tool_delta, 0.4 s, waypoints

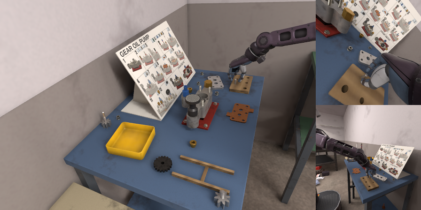R 302 480 842, 0 100 0, -90 0 44, 12, tips 13 22 104, 13 56 105, 6 37 62, -8 34 55, -18 33 50. Base. Camera 518, -6 57 82, 100 10 0

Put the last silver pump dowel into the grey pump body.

R498499501500500500491t500505500i500493500m500500499r500500500l501500500 B500500500
